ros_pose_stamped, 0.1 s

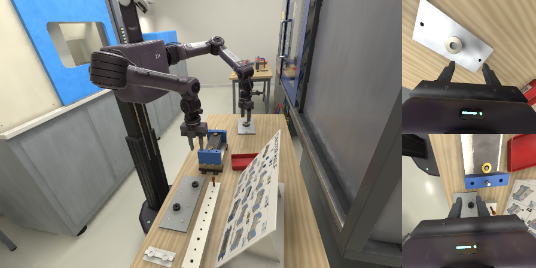R 408 -137 153, 1 0 -100, 97 24 1, 34. L 493 346 96, 0 0 -100, 71 -70 0, 66. Base. Camera 806 -739 624, -45 75 -49, 88 47 -10
right_pose: {position: {x: 0.4082, y: -0.1367, z: 0.1529}, orientation: {x: 0.618, y: 0.786, z: 0.004, w: 0.001}}
right_gripper: {position: 0.0335}
left_pose: {position: {x: 0.4932, y: 0.3459, z: 0.0962}, orientation: {x: 0.922, y: 0.386, z: -0.001, w: 0.001}}
left_gripper: {position: 0.0659}
base: {forward: 0.0000, left: 0.0000, turn_left: 0.000}

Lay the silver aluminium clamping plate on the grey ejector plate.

right_pose: {position: {x: 0.3958, y: -0.1700, z: 0.1318}, orientation: {x: 0.617, y: 0.787, z: 0.001, w: 0.001}}
left_pose: {position: {x: 0.4879, y: 0.3765, z: 0.0956}, orientation: {x: 0.966, y: 0.258, z: 0.000, w: -0.001}}
base: {forward: 0.0000, left: -0.0002, turn_left: 0.000}
